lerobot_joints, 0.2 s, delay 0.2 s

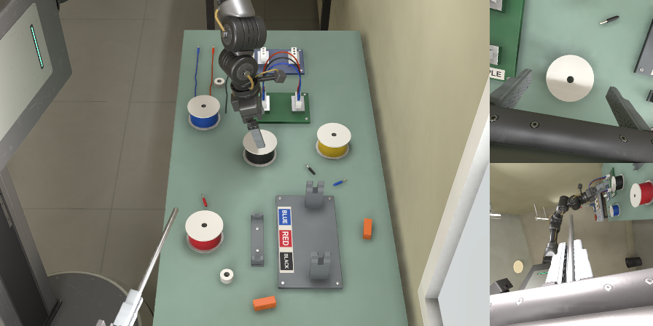R joints 54 64 -97 96 12 60 -31, 440 -242 278, 0 100 7, 0 7 -100, 10. L joints 81 55 -118 106 -50 -27 -28, 478 409 102, 25 8 -97, 30 -95 0, 109. Torso joints 853. Base. Camera 822 -816 1358, -20 64 -74, 95 30 0
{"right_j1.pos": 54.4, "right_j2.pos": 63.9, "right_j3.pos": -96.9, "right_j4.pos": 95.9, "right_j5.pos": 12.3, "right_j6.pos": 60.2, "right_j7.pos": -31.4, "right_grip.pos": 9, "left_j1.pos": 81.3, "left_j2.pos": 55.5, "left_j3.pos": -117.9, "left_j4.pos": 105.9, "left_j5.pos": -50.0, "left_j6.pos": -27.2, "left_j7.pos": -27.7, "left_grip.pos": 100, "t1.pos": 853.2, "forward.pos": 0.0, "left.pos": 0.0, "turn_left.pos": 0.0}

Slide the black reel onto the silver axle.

{"right_j1.pos": 54.2, "right_j2.pos": 63.9, "right_j3.pos": -96.8, "right_j4.pos": 96.0, "right_j5.pos": 12.6, "right_j6.pos": 60.3, "right_j7.pos": -31.3, "right_grip.pos": 0, "left_j1.pos": 73.9, "left_j2.pos": 52.3, "left_j3.pos": -118.1, "left_j4.pos": 98.0, "left_j5.pos": -41.7, "left_j6.pos": -28.1, "left_j7.pos": -33.1, "left_grip.pos": 100, "t1.pos": 853.3, "forward.pos": 0.0, "left.pos": 0.0, "turn_left.pos": 0.0}
